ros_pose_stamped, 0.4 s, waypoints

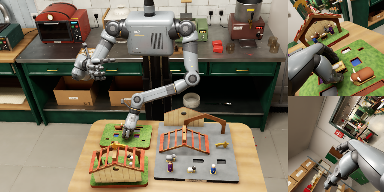R 614 -106 603, 12 98 17, 98 -15 13, 96, tips 17 -13 122, 29 106 123, 6 107 125, -18 107 121. L 480 -112 43, 1 -27 -96, -100 -2 0, 44, tips 17 -16 123, 26 -77 125, 6 -77 125, -13 -40 64. Base. Camera 1660 284 1251, -78 -18 -60, -17 98 -7
right_pose: {position: {x: 0.6141, y: -0.1055, z: 0.6027}, orientation: {x: -0.455, y: -0.456, z: -0.605, w: 0.467}}
right_gripper: {position: 0.0960}
right_thumb: {thumb_x: 0.0168, thumb_y: -0.0127, thumb_z: 0.1219}
right_index: {index_x: 0.0291, index_y: 0.1060, index_z: 0.1235}
right_middle: {middle_x: 0.0056, middle_y: 0.1070, middle_z: 0.1246}
right_ring: {ring_x: -0.0180, ring_y: 0.1068, ring_z: 0.1211}
left_pose: {position: {x: 0.4804, y: -0.1116, z: 0.0434}, orientation: {x: 0.707, y: -0.694, z: 0.100, w: 0.095}}
left_gripper: {position: 0.0443}
left_thumb: {thumb_x: 0.0166, thumb_y: -0.0160, thumb_z: 0.1234}
left_index: {index_x: 0.0262, index_y: -0.0765, index_z: 0.1246}
left_middle: {middle_x: 0.0056, middle_y: -0.0770, middle_z: 0.1246}
left_ring: {ring_x: -0.0132, ring_y: -0.0402, ring_z: 0.0642}
base: {forward: 0.0000, left: 0.0000, turn_left: 0.000}

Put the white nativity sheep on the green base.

right_pose: {position: {x: 0.6141, y: -0.1054, z: 0.6027}, orientation: {x: -0.455, y: -0.456, z: -0.605, w: 0.467}}
left_pose: {position: {x: 0.4818, y: -0.1086, z: 0.0623}, orientation: {x: 0.707, y: -0.694, z: 0.100, w: 0.095}}
left_gripper: {position: 0.0445}
left_thumb: {thumb_x: 0.0165, thumb_y: -0.0160, thumb_z: 0.1239}
left_index: {index_x: 0.0263, index_y: -0.0767, index_z: 0.1246}
left_middle: {middle_x: 0.0056, middle_y: -0.0772, middle_z: 0.1245}
left_ring: {ring_x: -0.0133, ring_y: -0.0406, ring_z: 0.0659}
